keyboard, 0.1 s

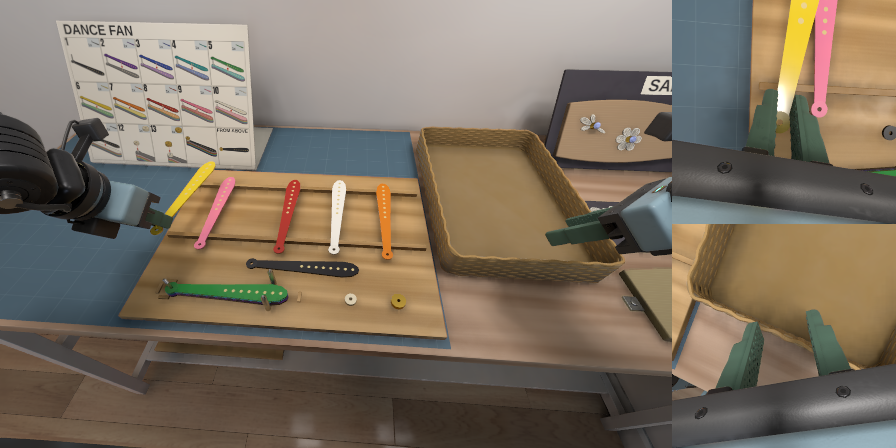R 330 311 255, -27 86 44, 86 1 52, 39. L -292 348 308, 10 88 45, 98 0 -22, 13. Base. Camera 432, 0 76 65, 100 0 0

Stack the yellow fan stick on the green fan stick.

L> d2 f1 s5 e4 x3
